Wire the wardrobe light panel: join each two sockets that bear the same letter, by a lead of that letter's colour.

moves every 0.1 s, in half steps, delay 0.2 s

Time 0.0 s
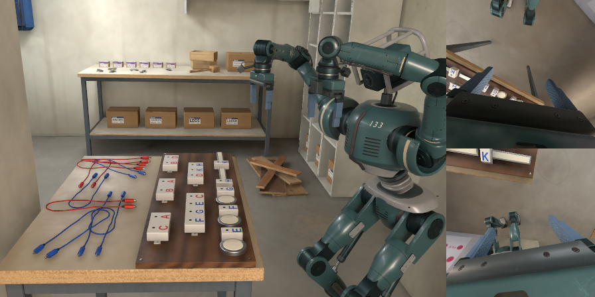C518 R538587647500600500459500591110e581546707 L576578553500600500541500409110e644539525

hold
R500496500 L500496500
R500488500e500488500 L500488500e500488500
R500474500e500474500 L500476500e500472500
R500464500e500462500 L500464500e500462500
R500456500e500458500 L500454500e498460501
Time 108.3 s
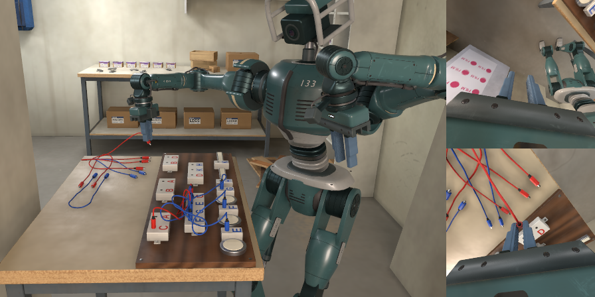C518 R433616620503600498556500583011e476569681 L568576457524596511457501590026e625531473

R534500501526526530500
R533502499527528527500
R533506499528528524500
R532510502529526523500
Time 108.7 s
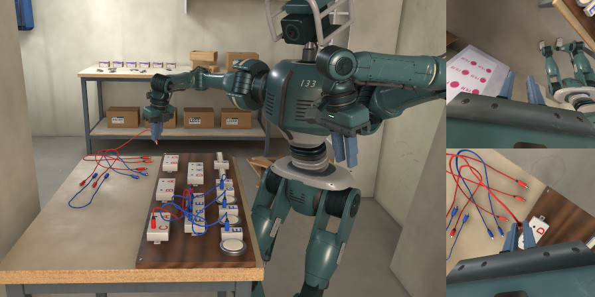C518 R441615620482597519572500570011e474567680 L568576457524596511457501590026e625531473

R532514502531526523500
R530522501524522517500
R523532502517514512500
R514536502509508505500
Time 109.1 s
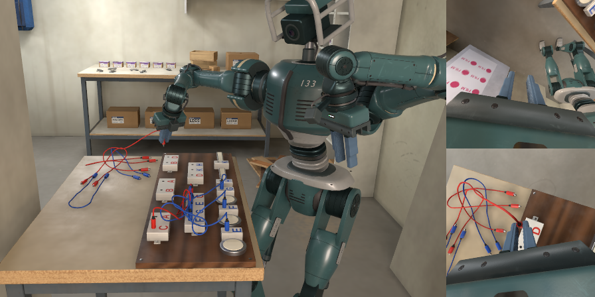C518 R448618620472585544584500554011e463563669 L568576457524596511457501590026e626531473

R507530501
R502516499
hold
R500500500
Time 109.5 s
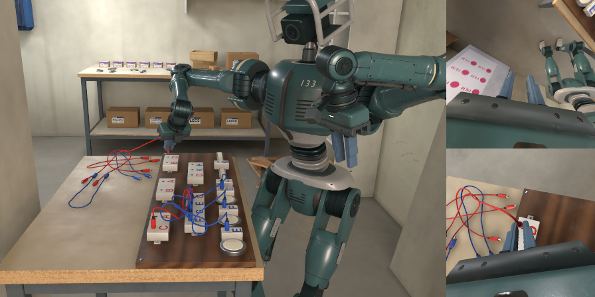C518 R450625620471581550587500550011e459563665 L568576457524596511457501590026e626531473

hold
hold
hold
hold
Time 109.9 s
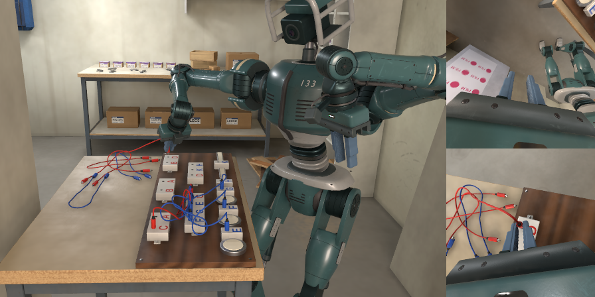C518 R450625620472582550587500550011e460563666 L568576457524596511457501590026e626531473

hold
R500502500
R499504498
R498506496
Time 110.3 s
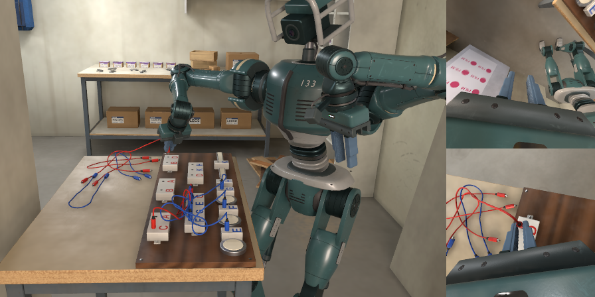C518 R450625620472582550587500550011e460563666 L568576457524596511457501590026e626531473

R499508498
R500510500
R500510500
R500508500
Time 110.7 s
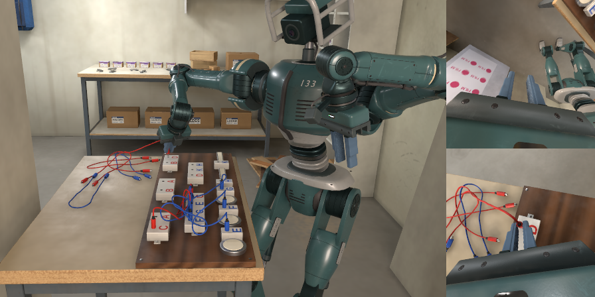C518 R450627620472582550587500550011e459563665 L568576457524596511457501590026e626531473

R500508500
R500510500
R500512500
R500512500
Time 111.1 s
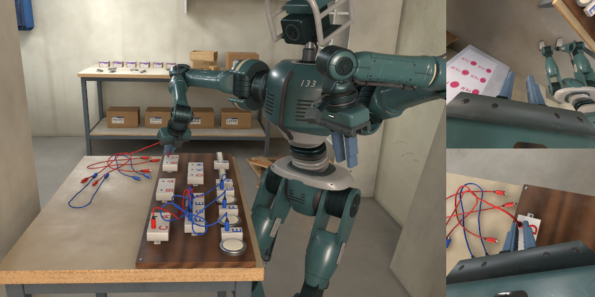C518 R450628620471581550587500550011e458563664 L568576457524596511457500590026e626531473

R500514500
R500516500
R500516500
R500518500
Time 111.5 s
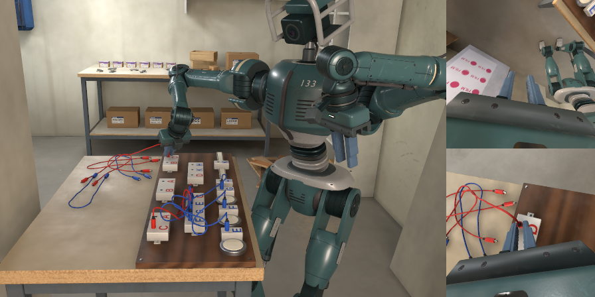C518 R450630620471581551587500550011e458563663 L568576457524596511457500590026e625531473

hold
hold
hold
R500510500497500499500
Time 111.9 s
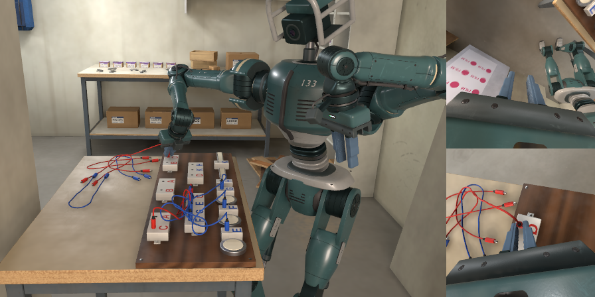C518 R450630620470580552587500550011e457563662 L568576457524596511457500590026e626531473

R501502502499500498515
R501500502499500498500
hold
hold
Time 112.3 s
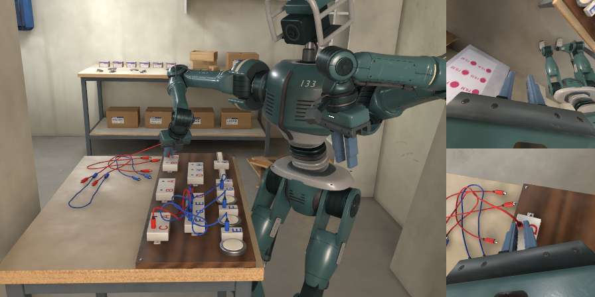C518 R450630620470580552587500550023e457564662 L568576457524596511457501590026e626531473

R501496497
R504482489
R505466484
R505450479494494496500
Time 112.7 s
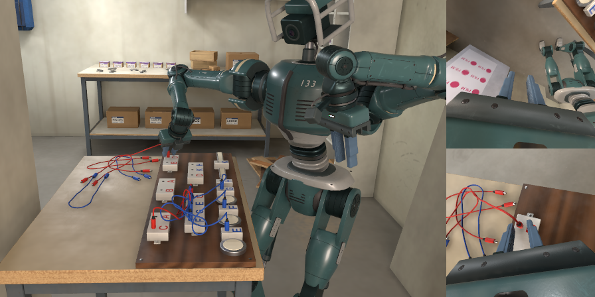C518 R451628619470580552587500550026e457563662 L568576457524596511457501590026e625531473

R500442478487488491500
R496446482479480484500
R491454487471472478500e552512559
R488462488470468475500e556524555
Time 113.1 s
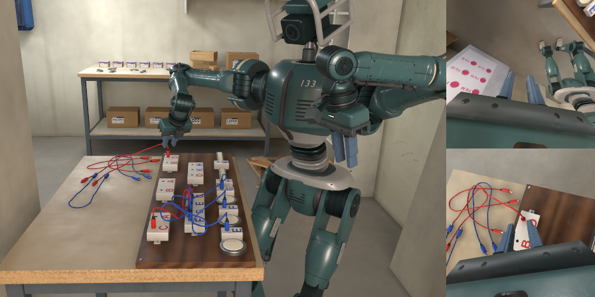C518 R451616615472587541582500557026e461562667 L568576457524596511457500590026e625531473

R483466488471468474500
R478470486472470471500
R475476486475470468500
R472482485477468467500
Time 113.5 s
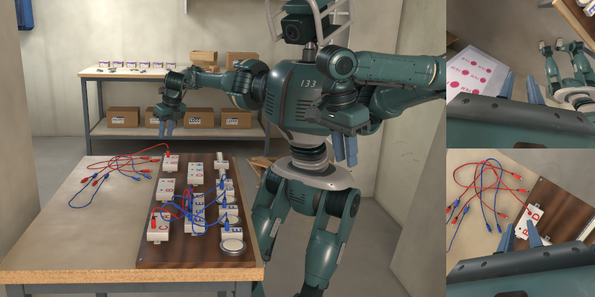C518 R447608612484598514566500575026e471567677 L568576457524596511457501590026e625531473

R470488484477468467500
R467496483481468467500
R467504483483468466500
R470512484486468462500
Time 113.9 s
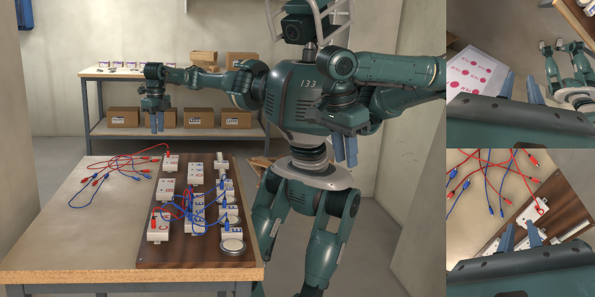C518 R441605608509599496545500589026e469566676 L568576457524596511457501590026e625531473

R473520486488468461500
R479528490490468462500
R486532494492470462500
R490534498494470461500
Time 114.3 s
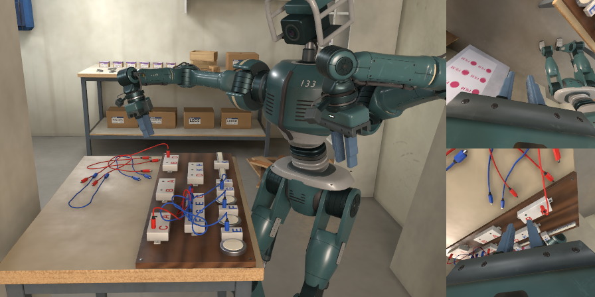C518 R435609605540591492522499598026e461562667 L568576457524596511457501590026e626531473

R491536500497468462500
R494538501498468461500
R496538500501470462500e458500411 Le500500500
R496542502503474470500
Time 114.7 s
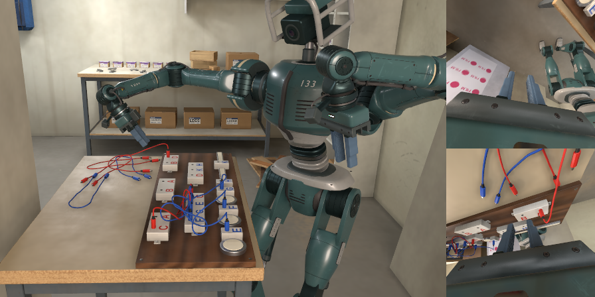C518 R433617605567574502498500600026e451561652 L568576457524596511457501590026e626531473

R496544502503482479500
R498540501502490490500
R500532500
R500518500500500500500
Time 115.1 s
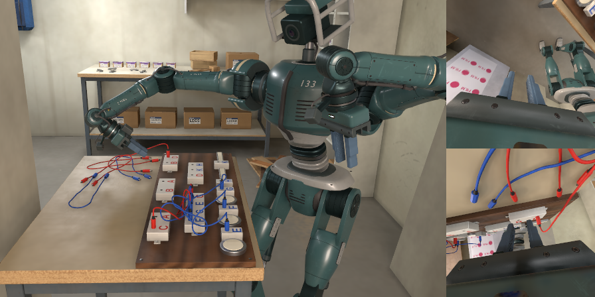C518 R432626605578561513483500599026e446564638 L568576457524596511457501590026e626531473

hold
hold
R500500500
R500502500
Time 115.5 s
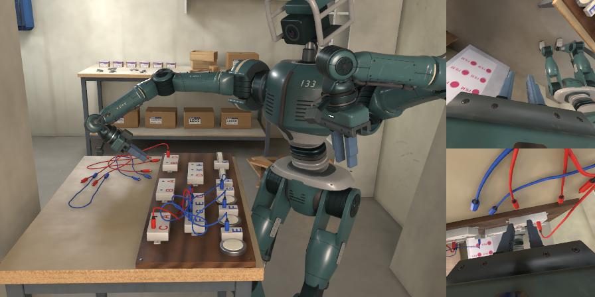C518 R432629605578561513483500599026e445565637 L568576457524596511457501590026e625531473

R500514500
R502528499
R502536499
R500536500
R500532500
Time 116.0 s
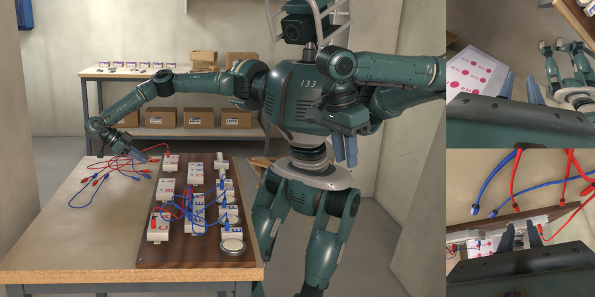C518 R432633604578561513483500599026e445567635 L568576457524596511457501590026e625531473

R500528500
R498520501
R498512501501500502481
R500506500
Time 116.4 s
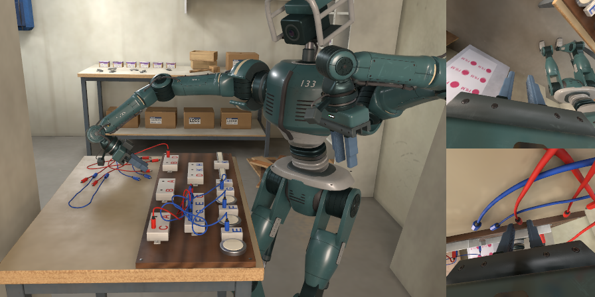C518 R432639604578561513483500599026e445570632 L568576457524596511457501590026e625531473

hold
hold
hold
hold
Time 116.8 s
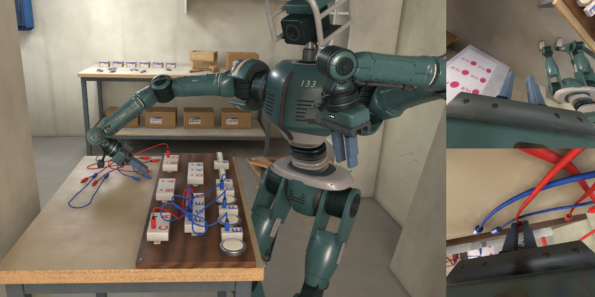C518 R432640604578562513483500599011e445570632 L568576457524596511457500590026e626531473

R500500504
R502488504
R503470501501502502500
R503452496497508508500
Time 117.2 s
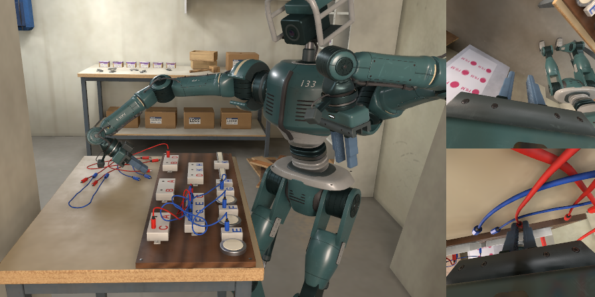C518 R432639604577562513483500599011e445569633 L568576457524596511457501590026e625531473

R503444496497514517500
R507446496497522526500
R512452492498528532500
R516456488500530536500
